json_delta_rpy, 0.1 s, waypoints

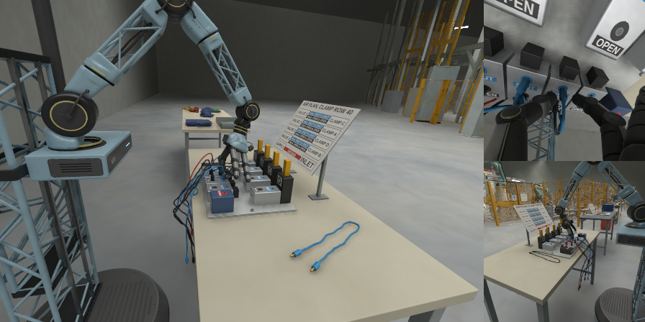R 572 35 951, -35 -20 -91, 35 -93 7, 26, tips 0 -25 176, 30 125 157, 0 24 178, -30 125 157. Base. Camera 417 -839 1309, 24 92 -32, 97 -23 5

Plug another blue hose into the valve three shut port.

{"arm": {"position": {"x": -0.4, "y": 1.2, "z": -4.1}, "rotation": {"roll": -0.9, "pitch": -0.2, "yaw": 0.5}, "thumb": {"thumb_x": 0.0, "thumb_y": -0.2, "thumb_z": 0.1}, "index": {"index_x": 0.0, "index_y": 0.0, "index_z": 0.1}, "middle": {"middle_x": 0.0, "middle_y": -0.3, "middle_z": -0.1}, "ring": {"ring_x": 0.0, "ring_y": 0.5, "ring_z": 0.4}}, "base": {"forward": -0.1, "left": 0.0, "turn_left": 0.0}}
